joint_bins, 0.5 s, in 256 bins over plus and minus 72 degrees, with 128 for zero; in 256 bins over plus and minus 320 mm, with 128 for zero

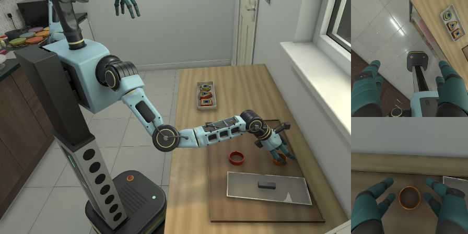R joints -13 47 38 77 35 -57 104, 390 -743 60, 44 -47 -76, -73 -68 0, 62, tips 19 -39 131, 19 39 131, -19 39 131, -19 -39 131. L joints 155 26 -129 80 -36 101 -52, 437 167 477, 0 0 -100, 0 -100 0, 112, tips 19 66 131, 19 -66 131, -19 -66 131, -19 66 131. Torso joints 685. Base. Camera -335 -932 775, 54 59 -60, 68 -73 -10

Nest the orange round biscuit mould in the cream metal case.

129 127 126 125 127 131 127 121 128 129 128 128 127 128 128 127 128 128 129 128 128 128 128 128 128 128 128 255 128 128 128 128 128 128 128 128 128 128 128 128 128 128 128 128
